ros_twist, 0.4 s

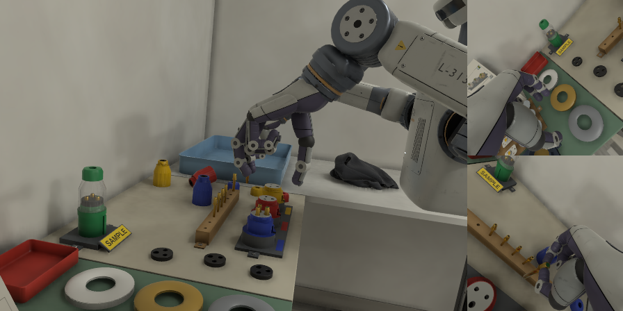R 517 -71 938, 7 2 -100, 98 17 7, 0, tips 18 35 106, 19 56 108, 6 44 66, -10 40 58, -21 40 53. L 415 386 1033, 0 0 -100, -97 26 0, 60, tips 15 -9 125, 24 -84 126, 6 -84 126, -10 -40 66, -22 -39 59. Camera 374 938 1171, 17 -96 -21, -98 -20 9

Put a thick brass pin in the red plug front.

right_twist: {linear: {x: -0.065, y: 0.088, z: 0.008}, angular: {x: 0.00, y: 0.00, z: 0.00}}
right_gripper: {position: 0.000}
right_thumb: {thumb_x: 0.000, thumb_y: 0.000, thumb_z: 0.000}
right_index: {index_x: 0.000, index_y: 0.000, index_z: 0.000}
right_middle: {middle_x: 0.000, middle_y: 0.003, middle_z: -0.004}
right_ring: {ring_x: -0.002, ring_y: 0.002, ring_z: -0.001}
right_little: {little_x: 0.000, little_y: 0.000, little_z: 0.000}
left_twist: {linear: {x: 0.000, y: 0.000, z: 0.000}, angular: {x: 0.00, y: 0.00, z: 0.00}}
left_gripper: {position: 0.059}
left_thumb: {thumb_x: 0.000, thumb_y: 0.000, thumb_z: 0.000}
left_index: {index_x: 0.000, index_y: 0.000, index_z: 0.000}
left_middle: {middle_x: 0.000, middle_y: 0.000, middle_z: 0.000}
left_ring: {ring_x: 0.000, ring_y: 0.000, ring_z: 0.000}
left_little: {little_x: 0.000, little_y: 0.000, little_z: 0.000}
